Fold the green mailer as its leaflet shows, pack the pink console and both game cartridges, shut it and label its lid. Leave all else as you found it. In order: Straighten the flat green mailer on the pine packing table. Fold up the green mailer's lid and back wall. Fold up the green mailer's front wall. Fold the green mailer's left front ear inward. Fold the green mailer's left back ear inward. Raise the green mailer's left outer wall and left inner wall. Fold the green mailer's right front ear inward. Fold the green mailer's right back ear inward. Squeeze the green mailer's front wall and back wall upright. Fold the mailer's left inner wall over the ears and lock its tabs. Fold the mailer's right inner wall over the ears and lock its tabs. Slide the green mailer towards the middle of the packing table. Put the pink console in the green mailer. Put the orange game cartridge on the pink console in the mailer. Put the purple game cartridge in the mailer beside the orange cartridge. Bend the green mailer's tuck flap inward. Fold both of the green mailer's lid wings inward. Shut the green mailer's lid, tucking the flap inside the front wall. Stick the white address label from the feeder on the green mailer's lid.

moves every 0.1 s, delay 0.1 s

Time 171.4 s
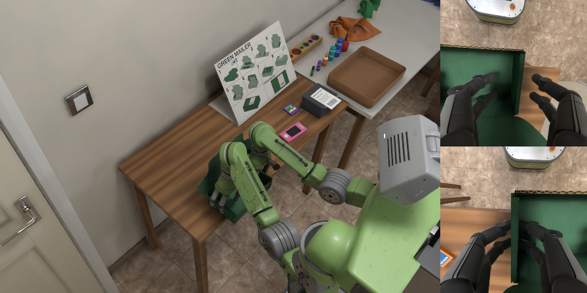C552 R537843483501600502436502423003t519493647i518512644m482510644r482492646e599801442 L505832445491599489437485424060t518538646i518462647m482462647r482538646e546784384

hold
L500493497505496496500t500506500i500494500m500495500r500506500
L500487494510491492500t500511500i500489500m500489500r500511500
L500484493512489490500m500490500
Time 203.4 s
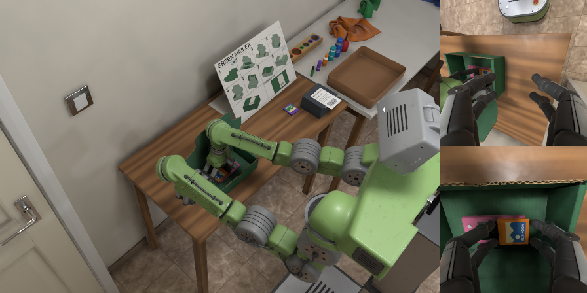C552 R499843484500600500431500428063t518460647i518539646m482539646r482461647e573784460 L480820448526593527436537433059t518538647i518462647m482462647r482538647e528780393

hold
hold
hold
R502495500
R504476501e501494501
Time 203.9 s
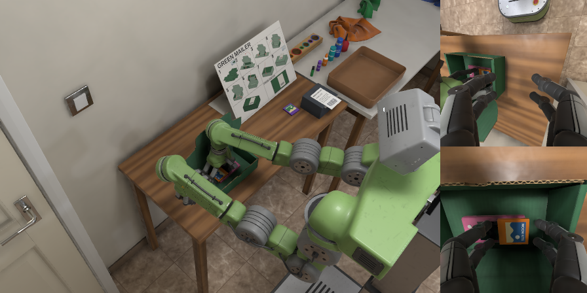C552 R499843484500600500431500428072t518456647i518544646m482544646r482456647e573784460 L480820448526593527436537433059t518538647i518462647m482462647r482538647e528780393

R508459505500499500500e501489503
R520463514500494500500e510492506 Le499501501
R533479523500488500500
R540490528500483500500
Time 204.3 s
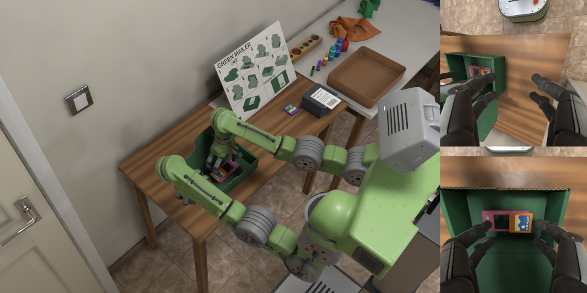C552 R504829488500600500435500424072t518456647i518544646m482544646r482456647e575781461 L480820448526593527436537433059t518538647i518462647m482462647r482538647e528780393

R542495530500481499500
R542498531500480499500
R542498531500480499500
R542498531500480499500
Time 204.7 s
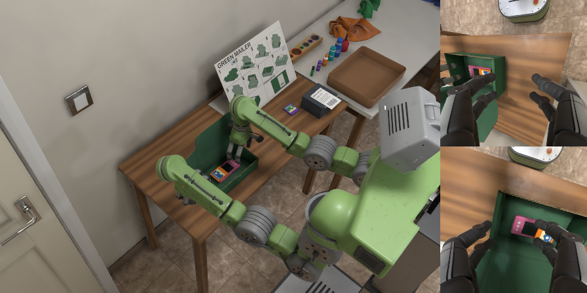C552 R521828501499600500458500409072t518456647i518544646m482544646r482456647e586786465 L480820448526593527436537433059t518538647i518462647m482462647r482538647e528780393

R542498531500480499500
R542498530500481499500
R541498531500481499500
R538500535500481500500
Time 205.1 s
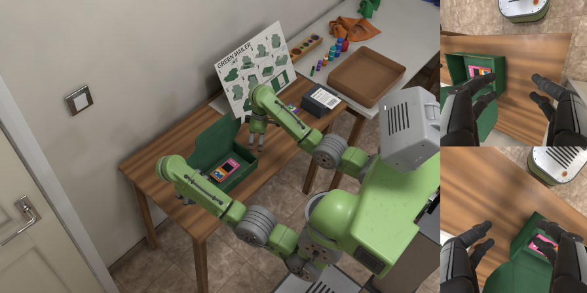C552 R539827514500600500486500401072t518456647i518544646m482544646r482456647e596789469 L480820448526593527436537433059t518538647i518462647m482462647r482538647e528780393

R535503539500482500500
R533505543501482499500
R531506546501482499500
R530506547500483500500
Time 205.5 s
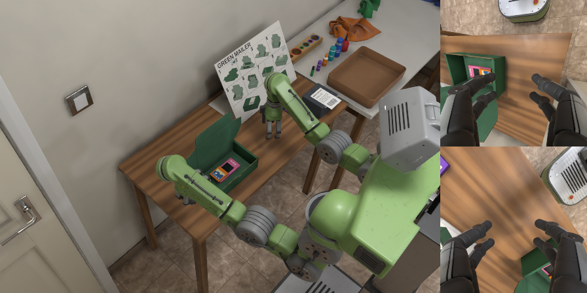C552 R553828532500600500513500401072t518456647i518544646m482544646r482456647e602792476 L480820448526593527436537433059t518538647i518462647m482462647r482538647e528780393

R530506547500483500500
R531506546501482500500
R531506546502482500500
R530506546501483500500
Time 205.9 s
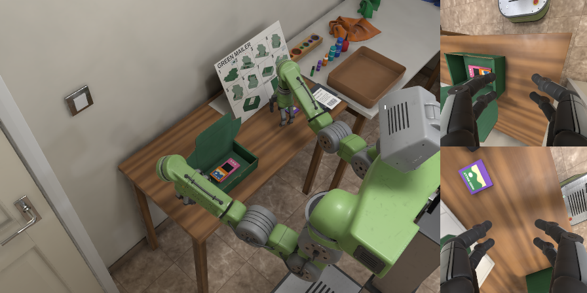C552 R566832552500600499538499408072t518456647i518544646m482544646r482456647e604793489 L480820449526593527436537433059t518538647i518462647m482462647r482538647e528780393

R529506547501483500500
R530506547501482500500
R528506543502484501500
R518503527502490501500
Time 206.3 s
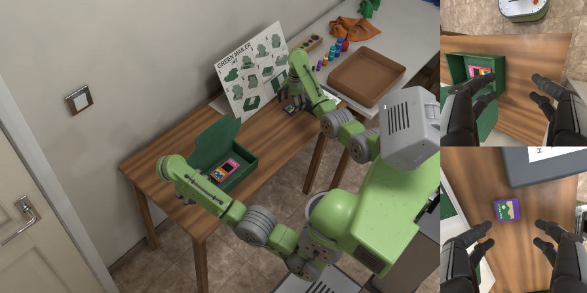C552 R578835572500600499561499421072t518456647i518544646m482544646r482456647e608789502 L480820449526593527436537432059t518538647i518462647m482462647r482538647e528780393

R506500509502496500500
hold
hold
hold
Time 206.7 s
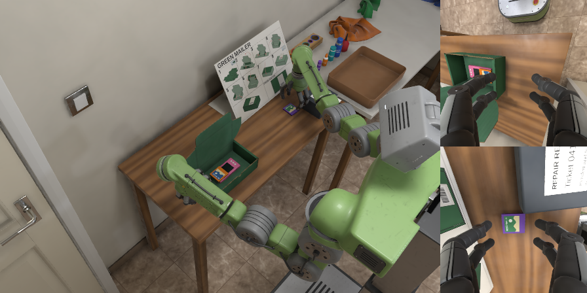C552 R581836577500600500566500424072t518456647i518544646m482544646r482456647e609787506 L480820449526593527436537432059t518538647i518462647m482462647r482538647e528780393

R500499499
hold
hold
hold
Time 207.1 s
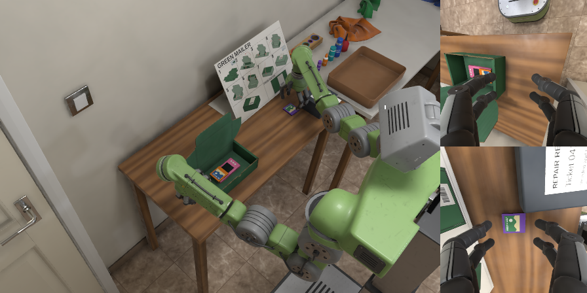C552 R581836577500600500565500424072t518456647i518544646m482544646r482456647e609787506 L480820449526593527436537432059t518538647i518462647m482462647r482538647e528780393

hold
R500499498
R499499497
hold
R500498498
hold
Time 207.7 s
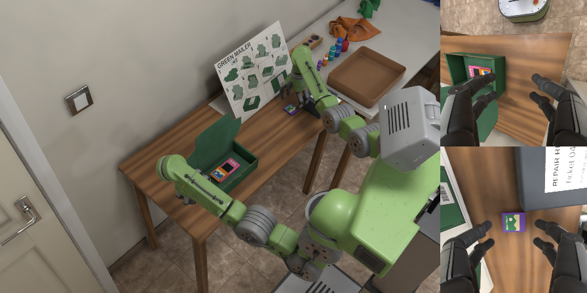C552 R581836577500600500565500424072t518456647i518544646m482544646r482456647e609787506 L480820449526593527436537432059t518538647i518462647m482462647r482538647e528780393

hold
R500514498500498500500t500501500i500499500m500499500r500501500
R499529497500497500500
R499531497500497500500
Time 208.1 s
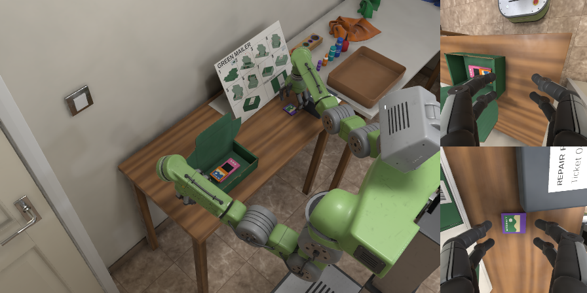C552 R580840576500600500567500426072t518456647i518544646m482544646r482456647e609788506 L480820449526593527436537433059t518538647i518462647m482462647r482538647e528780393

R500522499
R500511499
hold
hold
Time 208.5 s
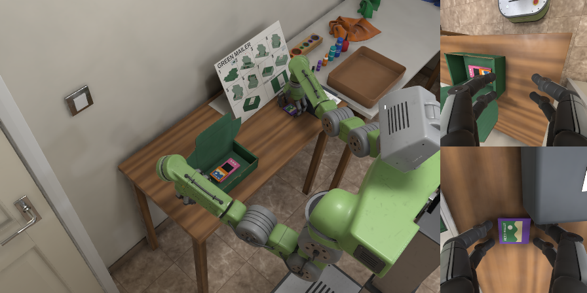C552 R580848577500600500568500427071t518456647i518543646m482543646r482457646e609790505 L480820449526593527436537432059t518538647i518462647m482462647r482538647e528780393

hold
Rt500503500i500497500m500497500r500503500
Rt500508500i500491500m500491500r500509500
Rt500512500i500488500m500488500r500512500
Rt500507500i500493500m500493500r500508500
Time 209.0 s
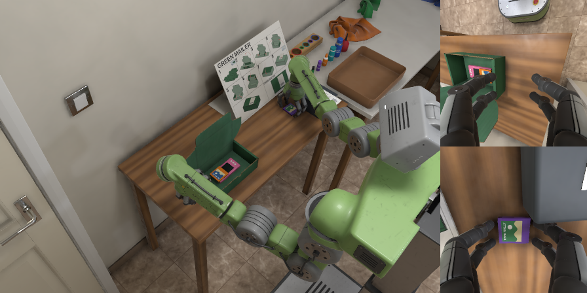C552 R580848576500600500568500427062t518462647i518539646m482539646r482461646e609790505 L480820449526593527436537433059t518538647i518462647m482462647r482538647e528780393

Rt500504499i500494499m500494499r500506499
R501500499t500503499i500494499m500494499r500505499
R501496499
R501478498500501500500m500496500
R499459497500503500500
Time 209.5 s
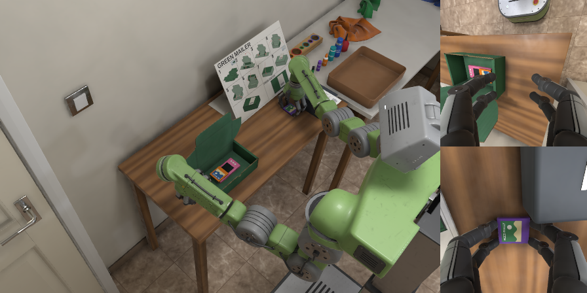C552 R580847576500600500568500427053t518466646i518535646m482534646r482465646e609790505 L480820449526593527436537432059t518538647i518462647m482462647r482538647e528780393

R497457492500509500500
R494467486500516500500
R489477478500518500500
R483483470499517500500
